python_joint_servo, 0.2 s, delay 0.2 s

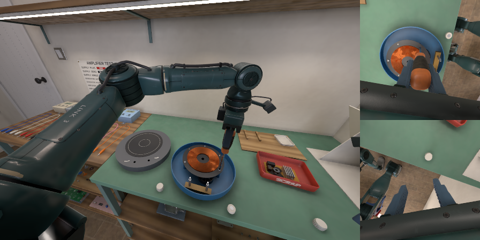R joints 94 72 -79 120 -81 103 10, 367 -310 176, -1 -1 -100, 64 -77 0, 54. L joints 109 10 -95 80 108 -93 -24, 467 -6 212, 0 1 -100, -100 6 0, 29. Torso joints 329. Base. Camera 113 32 481, 80 30 -51, 35 -94 0
right.servo_j([1.648, 1.257, -1.383, 2.099, -1.413, 1.796, 0.173])
right.gripper.move(0.054)
left.servo_j([1.899, 0.180, -1.654, 1.388, 1.893, -1.617, -0.427])
left.gripper.move(0.029)
torso.move(0.329)
base.move(0.000, 0.000, 0.000)

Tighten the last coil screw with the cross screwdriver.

right.servo_j([1.649, 1.255, -1.382, 2.097, -1.412, 1.797, 0.173])
left.servo_j([1.843, 0.180, -1.587, 1.383, 1.829, -1.659, -1.393])
left.gripper.move(0.000)
torso.move(0.328)
